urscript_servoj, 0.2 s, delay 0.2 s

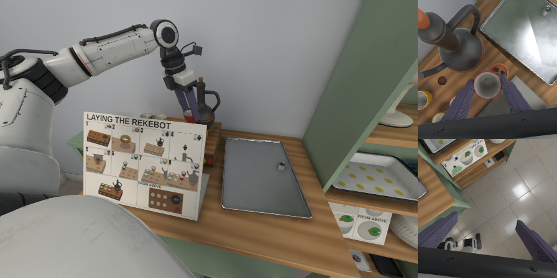R joints 144 68 -104 119 -68 106 -114, 365 -321 316, 25 -7 -97, -26 -97 0, 128. L joints 127 71 -112 90 100 -89 8, 493 444 227, 24 -6 -97, -17 -99 1, 57. Torso joints 394. Base. Head 40 37. Camera 136 57 498, 61 52 -60, 65 -76 0
servoj([2.5149, 1.1852, -1.8118, 2.0746, -1.1933, 1.8520, -1.9907]) # right
rq_move(0) # right
servoj([2.2164, 1.2428, -1.9477, 1.5701, 1.7499, -1.5594, 0.1400]) # left
rq_move(142) # left
set_torso([0.394])
set_base([0.000, 0.000, 0.0000])
set_head([0.7020, 0.6392])

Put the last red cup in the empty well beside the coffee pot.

servoj([2.1453, 1.2963, -1.9243, 1.3388, 1.7102, -1.5567, -0.1501]) # left
rq_move(162) # left
set_base([0.000, 0.000, -0.0001])
